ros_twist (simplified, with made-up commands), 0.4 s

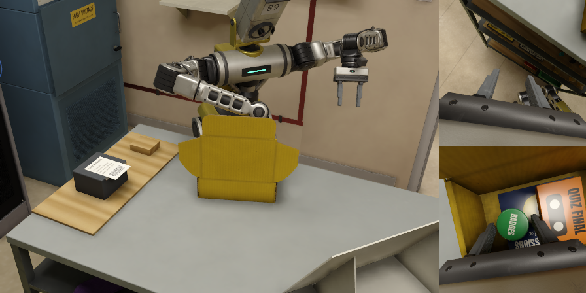R 518 -183 29, 37 -18 -91, -43 -90 0, 69. L 364 239 144, 46 -21 -86, -42 -91 0, 52. Camera 1639 -732 933, -79 30 -54, 35 94 1

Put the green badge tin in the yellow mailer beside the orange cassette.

right_twist: {linear: {x: 0.000, y: 0.001, z: 0.051}, angular: {x: -0.01, y: 0.00, z: -0.01}}
right_gripper: {position: 0.069}
left_twist: {linear: {x: 0.051, y: -0.013, z: 0.002}, angular: {x: 0.00, y: -0.02, z: -0.04}}
left_gripper: {position: 0.052}
